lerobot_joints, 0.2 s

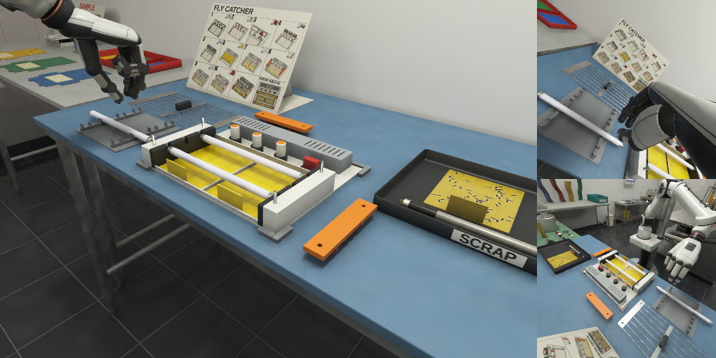R joints -55 35 73 -64 63 59, 597 537 129, 14 -2 -99, 99 0 14, 10, tips 22 51 176, 34 82 178, 9 83 178, -14 57 94, -31 56 85. Torso joints 416. Base. Camera 182 -231 380, 67 55 -50, 64 -77 1
{"j1.pos": -54.6, "j2.pos": 34.6, "j3.pos": 72.8, "j4.pos": -63.6, "j5.pos": 63.1, "j6.pos": 59.3, "grip.pos": 8, "thumb_x.pos": 21.7, "thumb_y.pos": 50.7, "thumb_z.pos": 176.3, "index_x.pos": 33.6, "index_y.pos": 82.3, "index_z.pos": 177.7, "middle_x.pos": 9.4, "middle_y.pos": 82.5, "middle_z.pos": 178.0, "ring_x.pos": -14.1, "ring_y.pos": 57.3, "ring_z.pos": 93.5, "little_x.pos": -30.5, "little_y.pos": 55.8, "little_z.pos": 84.5, "t1.pos": 416.3, "forward.pos": 0.0, "left.pos": 0.0, "turn_left.pos": 0.0}

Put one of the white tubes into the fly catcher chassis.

{"j1.pos": -56.4, "j2.pos": 43.2, "j3.pos": 60.2, "j4.pos": -64.0, "j5.pos": 67.7, "j6.pos": 56.8, "grip.pos": 8, "thumb_x.pos": 21.9, "thumb_y.pos": 50.4, "thumb_z.pos": 176.3, "index_x.pos": 33.6, "index_y.pos": 81.8, "index_z.pos": 177.7, "middle_x.pos": 9.3, "middle_y.pos": 82.6, "middle_z.pos": 177.9, "ring_x.pos": -14.3, "ring_y.pos": 57.9, "ring_z.pos": 93.7, "little_x.pos": -30.2, "little_y.pos": 55.8, "little_z.pos": 84.7, "t1.pos": 416.3, "forward.pos": 0.0, "left.pos": 0.1, "turn_left.pos": 0.0}
